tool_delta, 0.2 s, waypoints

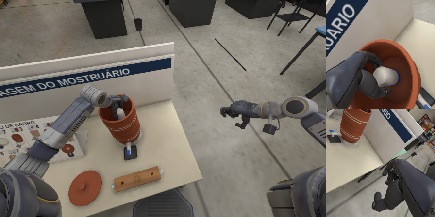R 298 524 308, -7 100 2, -72 -7 69, 29, tips 16 16 107, 16 78 108, 6 43 74, -10 40 66, -21 39 60. L -238 599 407, 0 98 -17, -1 -17 -98, 58, tips 15 -10 124, 24 -83 125, 6 -84 125, -10 -40 66, -21 -39 60. Base. Head 0 54. Camera 886, 0 81 59, 100 0 0

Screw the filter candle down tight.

R499499500500500500501t500500500i500500499m500500499l501501499 L500500501500508448495t500496500i500504500m501504500r500500500l500500500 B500500500 E499500
